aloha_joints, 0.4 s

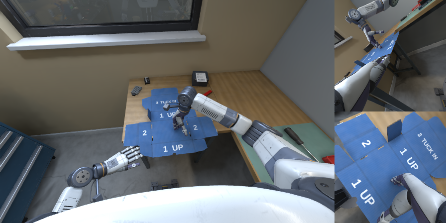R joints 44 31 -57 98 59 -98 35, 433 -118 914, -63 -12 -76, 71 31 -64, 96, tips 15 -12 123, 21 106 124, 4 106 125, -12 108 121, -28 104 102. L joints -31 24 1 121 66 -57 -64, 303 170 834, 14 -23 -96, -48 84 -27, 29, tips 56 -104 74, 27 -143 98, 4 -153 102, -18 -145 97, -40 -122 85. Torso joints 798. Base. Head -7 52. Camera 120 -8 1502, 61 -7 -79, -12 -99 0
[-0.542, 0.423, 0.019, 2.114, 1.161, -0.996, -1.109, 0.30, 0.056, -0.104, 0.074, 0.027, -0.143, 0.098, 0.004, -0.153, 0.102, -0.018, -0.145, 0.097, -0.040, -0.122, 0.085, 0.765, 0.540, -0.995, 1.717, 1.036, -1.705, 0.615, 1.00, 0.015, -0.012, 0.123, 0.021, 0.106, 0.124, 0.004, 0.106, 0.125, -0.012, 0.108, 0.121, -0.028, 0.104, 0.102, 0.798, 0.000, 0.000, 0.000, -0.117, 0.909]

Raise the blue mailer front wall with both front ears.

[-0.461, 0.354, -0.092, 2.282, 0.867, -1.152, -0.817, 0.31, 0.056, -0.104, 0.074, 0.027, -0.143, 0.096, 0.004, -0.153, 0.102, -0.018, -0.144, 0.098, -0.040, -0.122, 0.085, 0.757, 0.528, -1.001, 1.663, 1.061, -1.703, 0.585, 1.00, 0.015, -0.012, 0.123, 0.021, 0.107, 0.123, 0.004, 0.127, 0.119, -0.013, 0.119, 0.117, -0.028, 0.104, 0.102, 0.796, 0.000, 0.000, 0.000, -0.117, 0.908]
